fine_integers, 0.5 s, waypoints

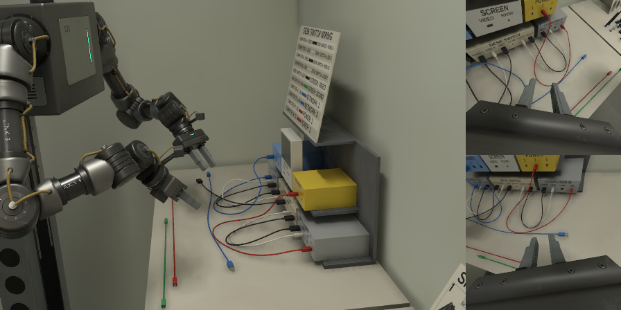R 441 -156 984, 58 40 -70, 57 -82 0, 22. L 441 154 984, 58 -41 -71, -57 -82 0, 31. Base. Camera 659 -1372 1486, -8 95 -29, 100 7 -5
44106,-15631,98406,-25832,-8078,-10748,2181,44062,15377,98433,25818,-8133,10684,3077,0,0,0

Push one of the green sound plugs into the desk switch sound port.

44390,-15438,98311,-25778,-8186,-10715,2181,44187,15637,98324,25822,-8136,10689,3077,5324,586,2284
